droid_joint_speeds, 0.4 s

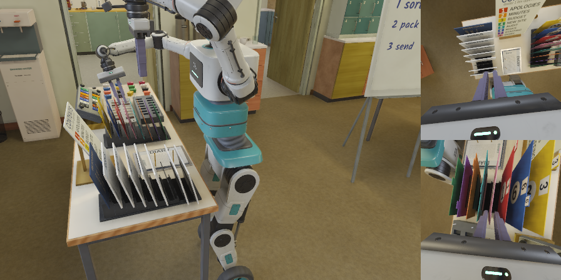R joints 101 61 -108 78 -61 92 -77, 442 -364 972, -25 32 -92, 97 6 -24, 18. L joints 150 31 -111 94 -40 101 -118, 361 146 1267, 0 0 -100, 6 -100 0, 14. Torso joints 398. Base. Camera 425 1107 1540, -26 -83 -49, -96 29 3

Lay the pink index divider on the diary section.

[0.01, -0.01, 0.00, -0.01, 0.00, 0.01, 0.00, 1.00, 0.00, 0.00, 0.00, 0.00, 0.00, 0.00, 0.00, 0.89, 0.000, 0.000, 0.000, 0.000]
